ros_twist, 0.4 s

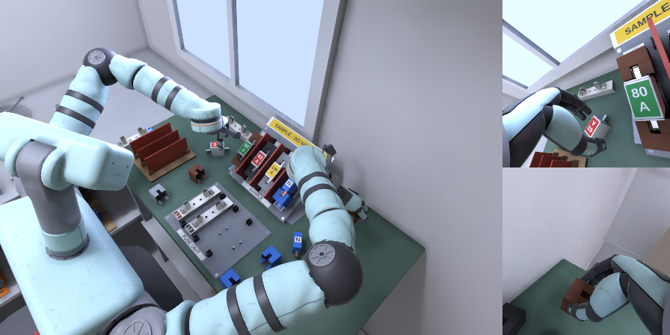R 642 -260 121, 44 -4 -90, 2 -100 6, 33, tips 13 16 104, 18 61 105, 3 62 105. L 556 161 116, 1 2 -100, -77 -64 -2, 42, tips 12 -12 105, 18 -66 106, 4 -66 105. Base. Camera 144 -422 803, 44 49 -76, 74 -67 0

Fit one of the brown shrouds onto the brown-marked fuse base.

right_twist: {linear: {x: -0.197, y: 0.141, z: 0.076}, angular: {x: -0.44, y: -0.12, z: 0.03}}
right_gripper: {position: 0.018}
right_thumb: {thumb_x: 0.000, thumb_y: 0.000, thumb_z: 0.000}
right_index: {index_x: 0.000, index_y: 0.000, index_z: 0.000}
right_middle: {middle_x: 0.000, middle_y: 0.000, middle_z: 0.000}
left_twist: {linear: {x: 0.175, y: 0.144, z: -0.022}, angular: {x: 0.04, y: -0.12, z: -0.92}}
left_gripper: {position: 0.041}
left_thumb: {thumb_x: 0.000, thumb_y: 0.000, thumb_z: 0.000}
left_index: {index_x: 0.000, index_y: 0.000, index_z: 0.000}
left_middle: {middle_x: 0.000, middle_y: 0.000, middle_z: 0.000}
cmd_vel: {linear: {x: 0.000, y: 0.000}, angular: {z: 0.000}}
